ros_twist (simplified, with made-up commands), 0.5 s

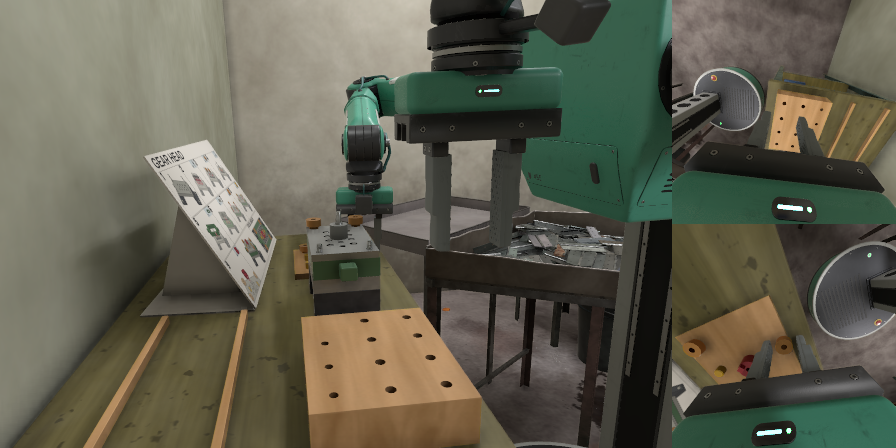R 417 -216 869, 0 0 -100, -96 27 0, 36. L 456 328 1044, -1 0 -100, 100 -7 -1, 39. Camera 617 655 1141, -15 -96 -24, -99 17 -4

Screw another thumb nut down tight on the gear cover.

right_twist: {linear: {x: 0.000, y: 0.003, z: 0.018}, angular: {x: 0.00, y: 0.01, z: 0.03}}
right_gripper: {position: 0.000}
left_twist: {linear: {x: 0.000, y: 0.000, z: 0.000}, angular: {x: 0.00, y: 0.00, z: 0.00}}
left_gripper: {position: 0.039}
